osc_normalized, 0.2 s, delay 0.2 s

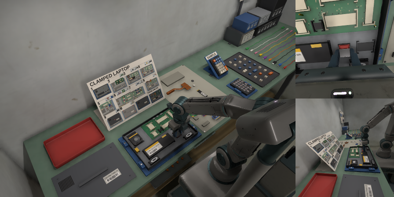R 312 127 37, -1 0 -100, 5 -100 0, 29. Base. Camera -131 597 986, 58 -37 -73, -56 -83 -2

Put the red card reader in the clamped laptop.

[0.000, 0.000, 0.000, 0.000, 0.000, 0.000, 1.00, 0.000, 0.000, 0.000]
